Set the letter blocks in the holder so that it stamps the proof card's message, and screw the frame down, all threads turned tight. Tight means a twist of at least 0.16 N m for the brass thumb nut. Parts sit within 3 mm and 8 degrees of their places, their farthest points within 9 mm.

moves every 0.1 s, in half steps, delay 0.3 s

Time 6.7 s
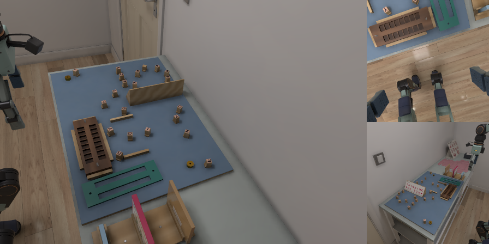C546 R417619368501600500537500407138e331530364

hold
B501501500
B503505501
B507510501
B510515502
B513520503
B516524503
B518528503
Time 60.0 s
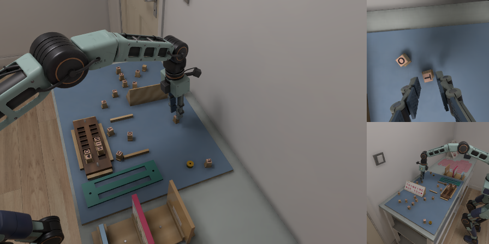C546 R516677434512599508557500418031e447585370

R500540500500502500500
R500532500
R500518500500500500480
hold
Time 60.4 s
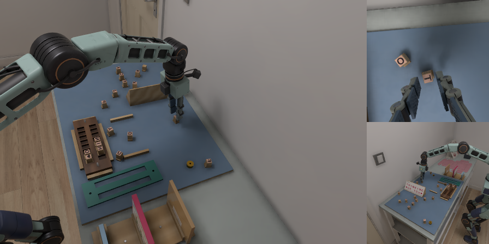C546 R516679434512599508557500418031e447587370

hold
hold
hold
R499500502500500500493
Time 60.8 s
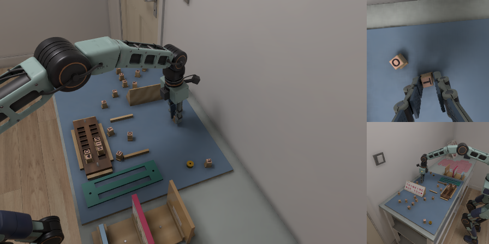C546 R516684434512599508556500417018e448589370

R498492499500500500504
R498482499
R490470491500494500500
R474462478500484500500
R455462460500472500500
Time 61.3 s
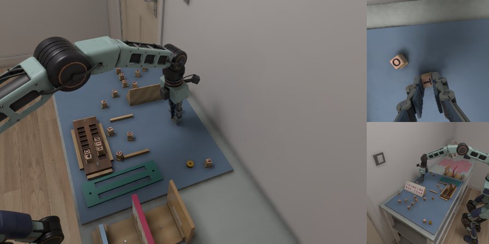C546 R516683434512599508556500417017e448588370

R435470442499458502500
R420478432501448503500
R413482425501442503500
R411488421498440503500
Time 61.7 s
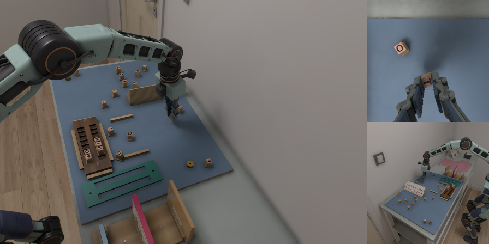C546 R511676429512599509566499425017e444575365

R408492421498438503500
R410492422498438503500
R410492422498438503500
R410496422498438503500
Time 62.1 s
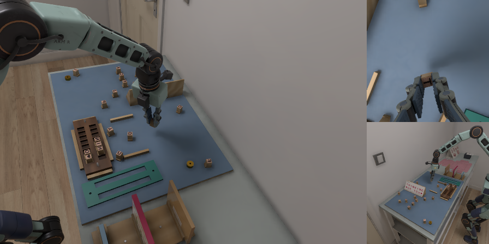C546 R492672413507599514591499459017e438555349

R413498425498442503500
R419498431499446502500
R433500443499456502500
R451504458498468503500
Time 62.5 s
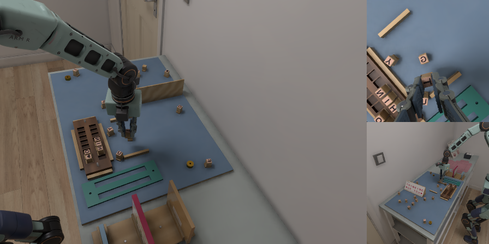C546 R473670397500599515600499505017e431544334

R470510473498480503500
R485510487
R493506496501498503500
R498504499
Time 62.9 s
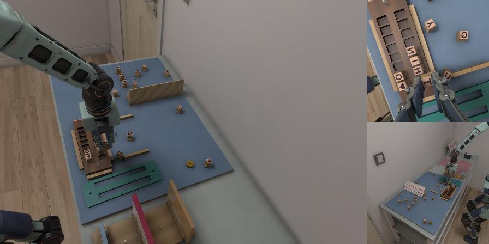C546 R458670384496599513593499537017e424538325

R500502500500500500500
R502500501
hold
hold
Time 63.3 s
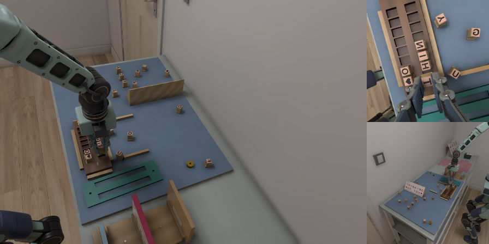C546 R456672382494599513591500541017e424538325

R500514500499500502500
R499526502497500505500
R502530501
R500526500
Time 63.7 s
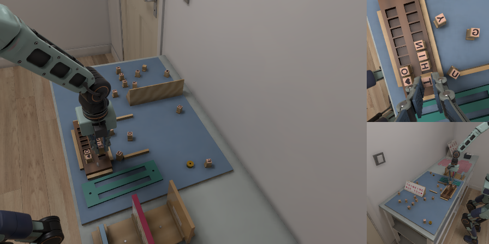C546 R456672382494599513591500541017e424538325

R500520500
R500516500
R500514500
R500512500
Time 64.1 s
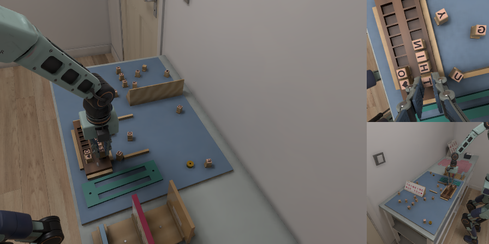C546 R456678382492599511591503541017e429542327

hold
R500502500
hold
hold
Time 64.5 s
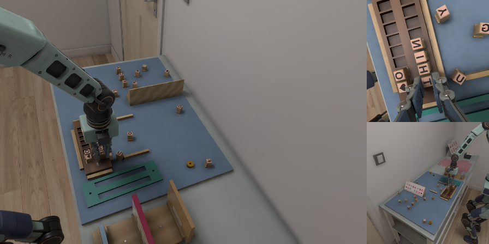C546 R456681382492599511591503541017e431543328

R500500500500500500510
R500500500500500500508
hold
hold
R500494500
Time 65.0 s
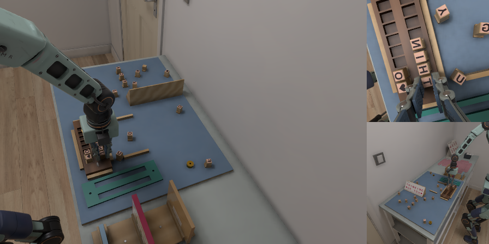C546 R456681382492599511591503541020e431543328

R500482500
R504464501
R512448501500502500500
R538448501502504501506
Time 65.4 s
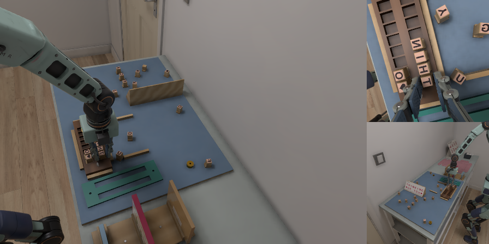C546 R456680382492599511591503541025e431543328

R575462503502506501500
R604482503503508502500
R617496502504508501500
R620502501506508499500
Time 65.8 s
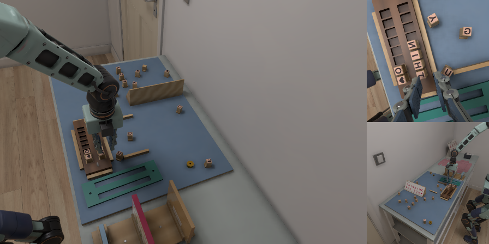C546 R462670382492599512592502539027e427540325

R620506501506510499500
R619508503506510499500
R621510502506510499500
R621512502506510499500
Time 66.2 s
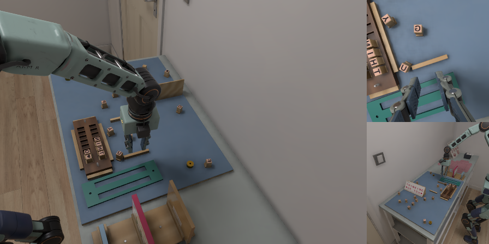C546 R488668383492598516594502534031e439547323

R620512504506510499500
R620514504506510499500
R618514504507510497500
R608514505505508496500
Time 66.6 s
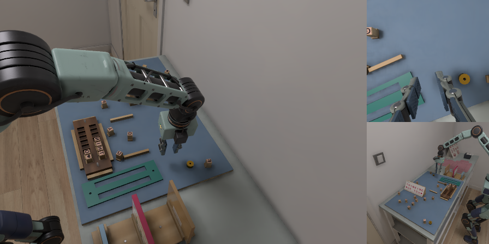C546 R514671383492598520596502526031e453561324

R590512505504506498500
R566514506502506497500
R541516504502504497500
R522510503
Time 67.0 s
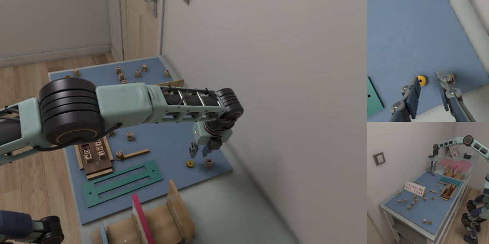C546 R538674383493597524598501520031e465581328

hold
hold
R501498498
hold
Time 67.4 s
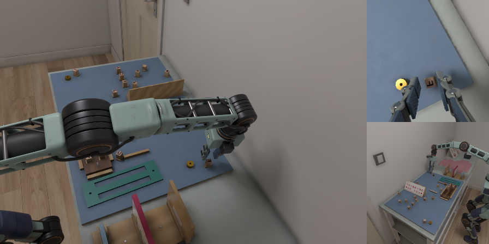C546 R546676384495596526598501518031e470596332

R500510500
R500528500
R500538500
R500532500500502500500
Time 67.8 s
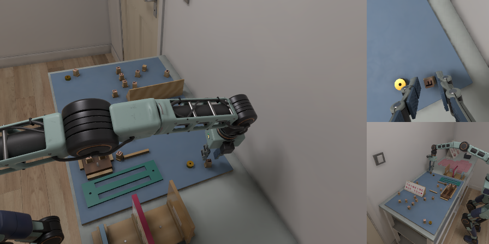C546 R546676384495597526598500518031e470596332

R498518499500502500480
hold
hold
hold
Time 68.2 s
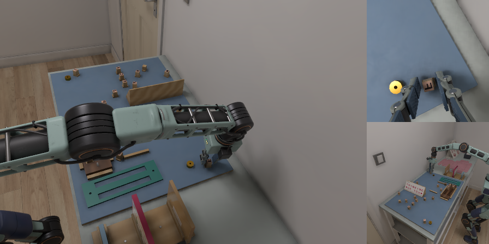C546 R546683384495597526598500517031e470598332

hold
R500500500500500500493
R500494500500500500504
R499482502
R484470502500498500500
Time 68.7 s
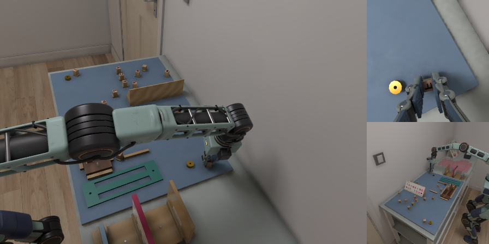C546 R546684384495597526598500517017e470598332

R463464501
R438466502500496500500
R414472502500494500500
R397480503500492500500
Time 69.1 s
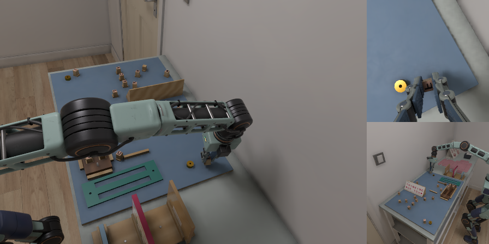C546 R544679384495597526598500518017e469594331

R387484503499492502500
R383488506499492504500
R383492506499492504500e453436480
R383494506501492503500
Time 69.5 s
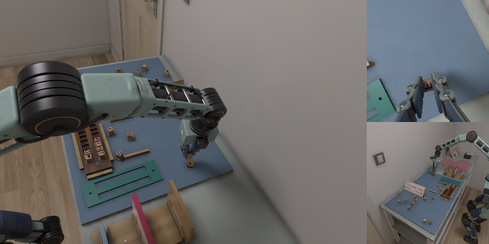C546 R524673385496597526597498522017e461572325

R380494506499490502500
R380492506499490502500
R383494506501492503500
R386496505501492503500
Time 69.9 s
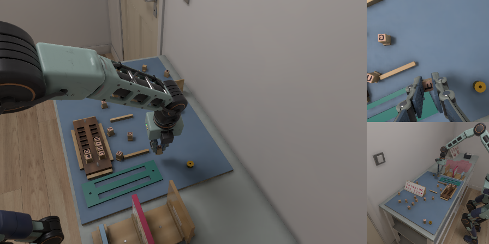C546 R499671386494597525596499528017e449556321

R383496506501490503500
R385496507499492502500
R386496505499492502500
R397500506499492502500
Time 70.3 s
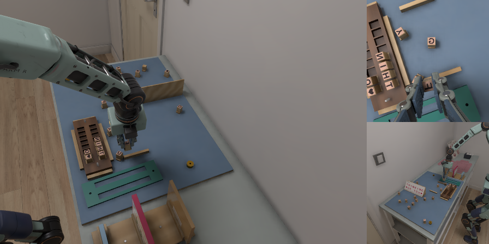C546 R473670387492597525594499534017e437545320

R415502505501494503500
R437504504501496503500
R460506502
R480508501499498502500
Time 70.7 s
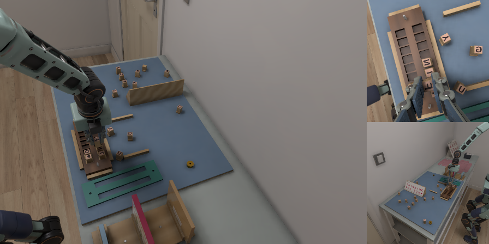C546 R449670389491597524592499539017e425538321

R493506500
R499504502
hold
hold
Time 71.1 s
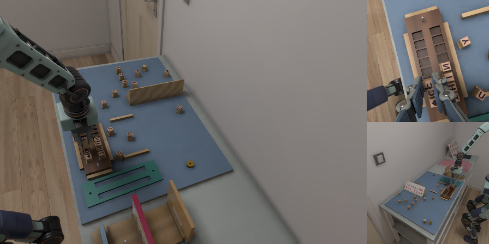C546 R441671389490597524591500541017e421537322

hold
R501512498502500501500
R499526497502500504500
R498530499
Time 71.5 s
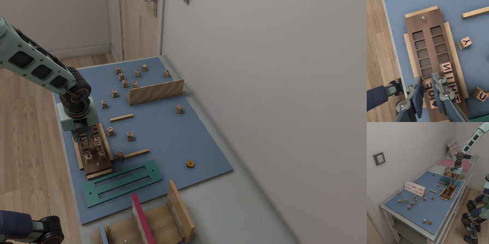C546 R441672389489597523591500541017e422537322

R500526500
R500520500
R500516500
R500514500
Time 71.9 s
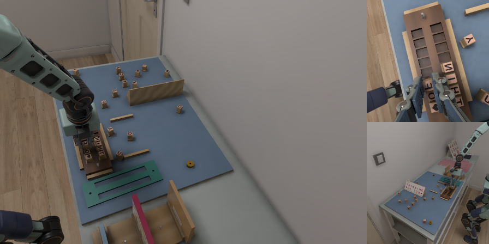C546 R441677389487596525591501541017e427539323

R500512500
hold
R500502500
hold
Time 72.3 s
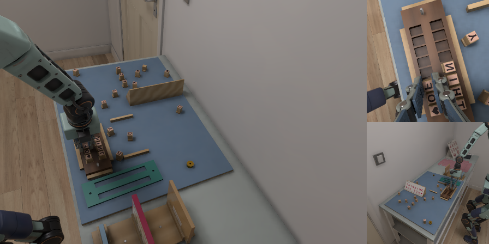C546 R441680389488596524591501541017e430541325

hold
R500500500500500500510
R500500500500500500508
hold
hold
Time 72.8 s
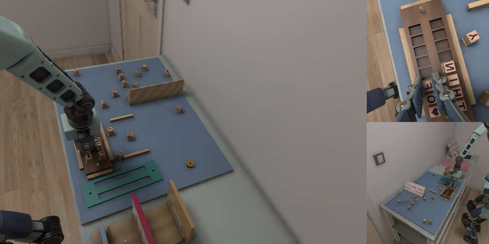C546 R441681389488596524591501541017e430542325

R500498500
R500490500
R500480500
R500470500
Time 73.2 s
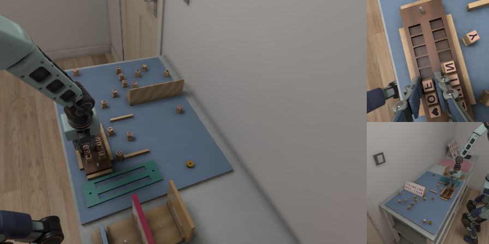C546 R441681389488596524591501541025e430542325

R500464500
R499466502
R499472502
R500484500
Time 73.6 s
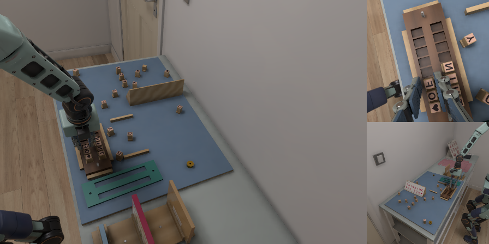C546 R441676389488596524591501541025e427540323

hold
hold
hold
B500501500
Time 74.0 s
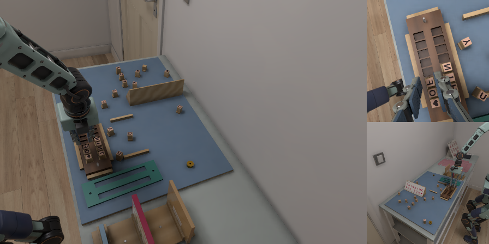C546 R441671389488596524591501541025e422537321

B500503500
B500507500
B500511500
B500515500
B500518500
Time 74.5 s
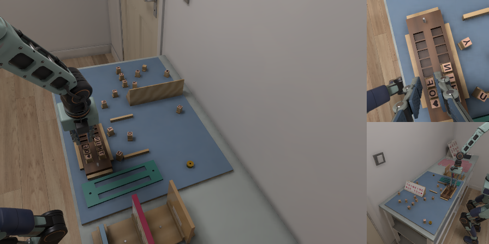C546 R441671389488596524591501541025e422537322

B500521500
B500523500
B500526500
B500529500
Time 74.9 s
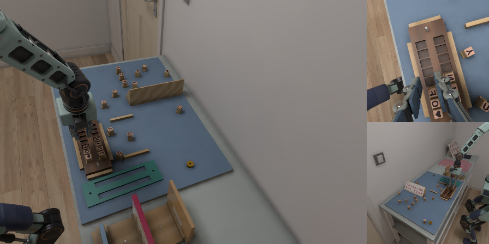C546 R439671395488596525591501541025e420537327

B500531500
B500533500
B500535500
B500536500
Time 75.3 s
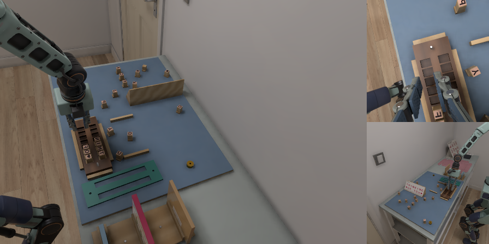C546 R434671405488596524591501541025e415537338

B500538500
B500538500
B500538500
B500538500
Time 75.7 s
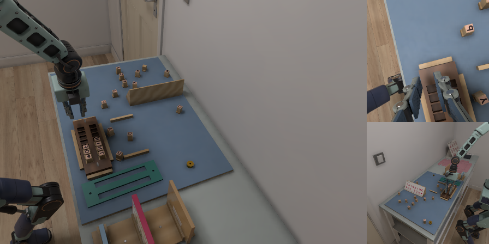C546 R428671419488596524591501541025e409537352

B500538500
B500537500
B500535500
B500534500
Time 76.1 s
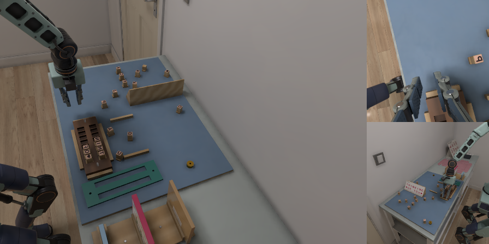C546 R421671435488596524591501541025e402537367

B500533500
B500531500
B500528500
B500525500
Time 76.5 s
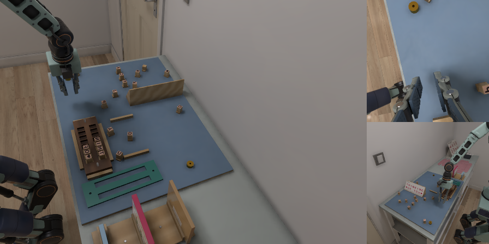C546 R414671449488596524591501541025e395537382

B500523500
B500520500
B500517500
B500513500
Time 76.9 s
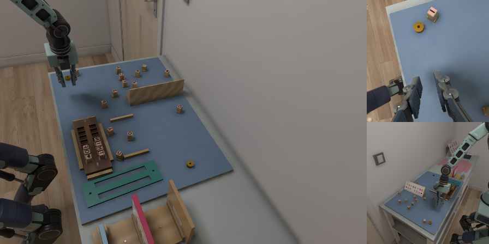C546 R409671461488596524591501541025e390537393

B500510500
B500506500
hold
hold
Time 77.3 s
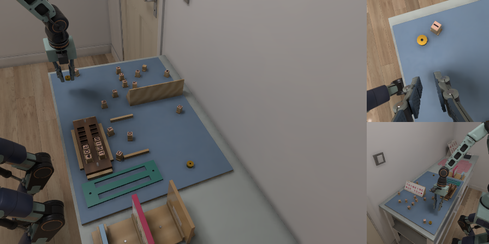C546 R406671468488596524591501541025e387537400

hold
hold
hold
R511504502498508499506
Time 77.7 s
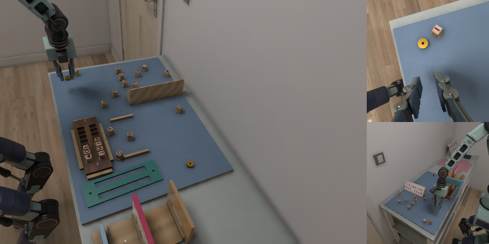C546 R405671469488596524591501541025e386537402

R523506506498518499500
R539506510497532498500
R554504512494546498500
R566504516491560499500
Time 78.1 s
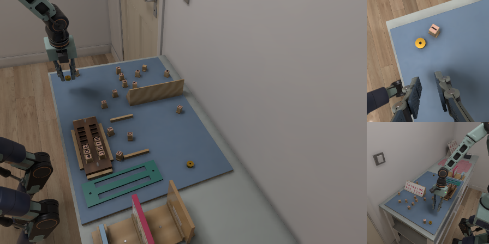C546 R407672469489596524593501537031e387537402

R580504518489570498500
R586504519488578499500
R590502520490582501500
R589502519489582502500
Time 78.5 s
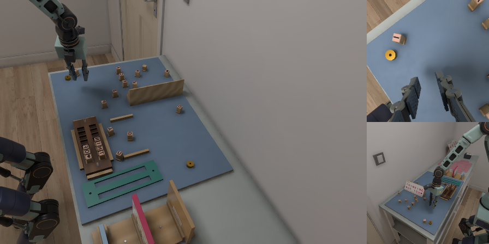C546 R420673473499598522600502500031e387538408

R589502519491584503500
R589504519491584503500
R589504519491584506500
R588504520494584508500
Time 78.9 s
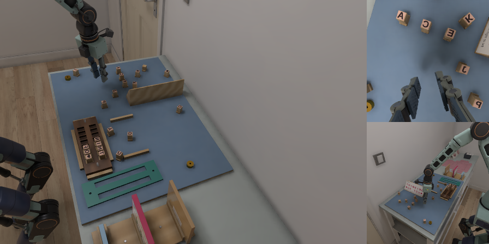C546 R439673477506599511581501442031e390543421

R586506519496580507500
R574506516497566505500
R559508516499554504500
R543512512501538503500
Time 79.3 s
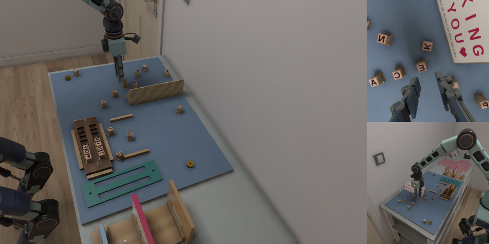C546 R458674481504600501530500405031e397554434

R527514506502522501500
R513508502
hold
hold
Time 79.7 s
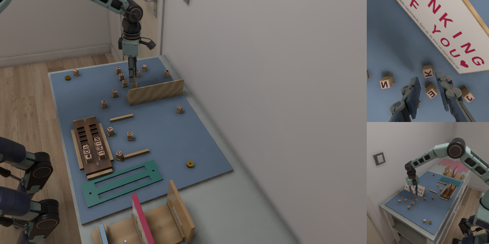C546 R470676484500600499495499400031e405566440

hold
R502502497500502500500
R504506493
R506522494500502500500
